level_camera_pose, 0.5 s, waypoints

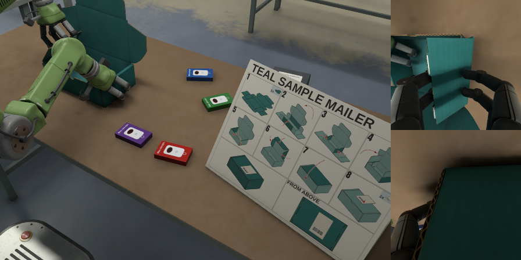R -249 700 967, 36 82 44, -82 5 57, 13, tips 18 -15 130, 18 14 127, -18 7 128, -18 -15 130. L -440 605 1081, 20 97 -12, -83 24 51, 20, tips 18 18 130, 18 -18 131, -18 -18 131, -18 18 130. Base. Camera 1494, 0 67 74, 100 0 0
R438675492536582544418505557013t500500500i500500500m500500500r500500500 L390651520520597488417524551020t500500500i500500500m500500500r500500500 B500500500

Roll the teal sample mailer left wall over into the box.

R437675492536582545418505557009t500503498m500494497r500506497 L405652511519597488417523551008i500501500r500499500 B500500501
